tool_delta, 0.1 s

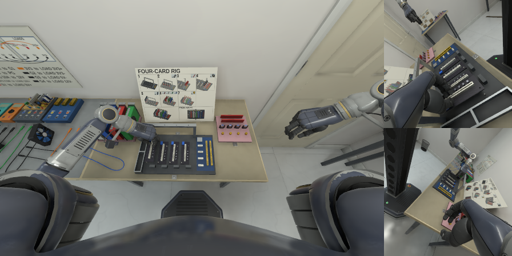R 408 439 247, 0 100 0, -100 0 5, 23, tips 15 28 124, 24 65 125, 6 66 125, -10 40 66, -21 39 60. L -201 578 279, 0 100 0, -100 0 1, 3, tips 15 -37 124, 23 -55 125, 6 -56 125, -10 -43 56, -22 -42 51. Base. Head 0 57. Camera 647, 0 84 54, 100 0 0

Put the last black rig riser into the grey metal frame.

R500500500500500500501t500500500i500500500m500500500r500500500l500500500 L499507519499500500497t501484495i498508497m499506497r500500500l500500500 B500500500 E499500
